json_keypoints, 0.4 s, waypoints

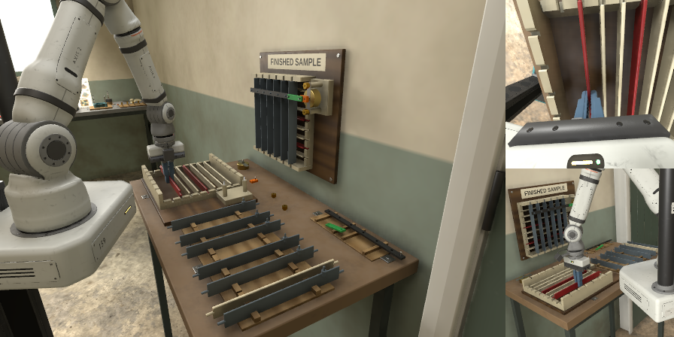R 222 364 35, 0 0 -100, 90 45 0, 4. Base. Camera 493 -622 423, 1 94 -34, 100 -2 -3
{"arm": {"points": [221.9, 364.0, 155.0, 210.7, 358.6, 35.0, 232.6, 369.5, 35.0]}, "base": [0.0, 0.0, 0.000]}

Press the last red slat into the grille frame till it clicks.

{"arm": {"points": [221.8, 364.0, 140.4, 212.5, 359.6, 20.4, 230.8, 368.7, 20.4]}, "base": [0.7, 0.0, 0.000]}
